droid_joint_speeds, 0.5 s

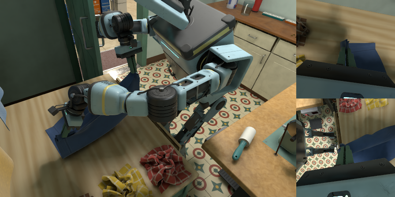R joints 114 18 -62 115 101 -96 -6, 362 18 466, -9 33 -94, 97 26 0, 3. L joints 122 20 -104 70 72 -62 61, 716 136 314, 50 3 -87, 6 -100 0, 5. Torso joints 389. Base. Camera 634 714 974, -34 -66 -68, -91 42 4

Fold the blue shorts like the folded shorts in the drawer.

[0.04, -0.29, -0.10, -0.12, -0.12, 0.16, 0.17, 1.00, 0.00, 0.16, 0.01, 0.13, 0.01, 0.01, -0.07, 1.00, 0.000, 0.000, 0.000, 0.000]
